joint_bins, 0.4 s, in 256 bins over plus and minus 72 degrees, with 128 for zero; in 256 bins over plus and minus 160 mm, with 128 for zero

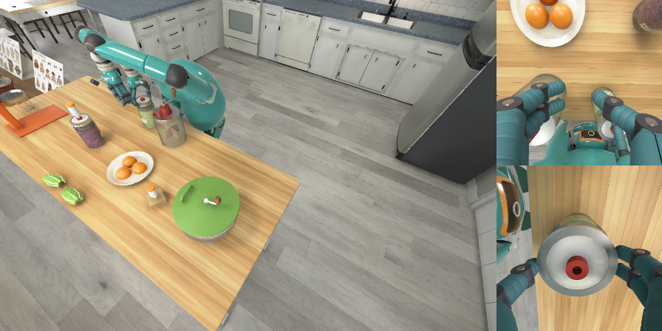R joints 152 58 -83 124 131 -83 85, 296 -44 172, 1 0 -100, 98 18 1, 84, tips 0 -53 145, 12 48 146, -12 48 146. L joints 153 52 -86 83 -51 104 -22, 440 57 286, 1 0 -100, 0 -100 0, 32, tips 0 25 145, 12 -24 147, -12 -24 146. Torso joints 401. Base. Camera 821 987 854, -55 -33 -77, -56 83 5

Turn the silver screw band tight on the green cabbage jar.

126 128 129 128 128 127 169 140 128 128 128 128 128 128 128 128 128 128 128 128 128 128 128 128 64 128 128 128 128 128 128 128 128 128 128 128 128 128
